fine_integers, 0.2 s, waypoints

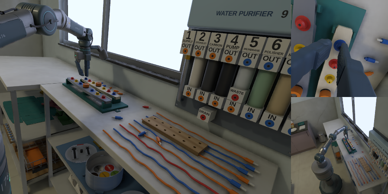R 497 613 923, 5 1 -100, 96 28 6, 16. Base. Camera 292 -493 1197, 50 80 -33, 87 -48 15
49663,61309,92345,18611,24861,686,1600,0,0,0

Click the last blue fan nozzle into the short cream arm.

49499,61322,91762,18705,24976,270,1600,0,-2,0
